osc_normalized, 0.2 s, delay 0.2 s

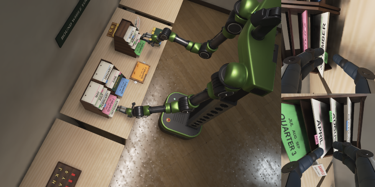R 653 -273 171, 91 -3 -42, 42 -1 91, 18, tips 0 -18 145, 12 17 146, -12 17 146. L 635 377 57, 88 -3 -48, -47 1 -88, 18, tips 0 18 145, 12 -17 146, -12 -17 147. Base. Camera 434 808 1723, 5 -35 -94, -94 -32 7

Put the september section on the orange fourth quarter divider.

[-0.002, -0.003, 0.001, 0.000, 0.000, 0.000, 0.71, 0.000, 0.000, 0.000, 0.000, 0.000, 0.000, 0.000, 0.000, 0.000, 0.000, -0.002, 0.000, 0.000, 0.000, 0.000, 0.70, 0.000, 0.000, 0.000, 0.000, 0.000, 0.000, 0.000, 0.000, 0.000, 0.000, 0.000, 0.000]
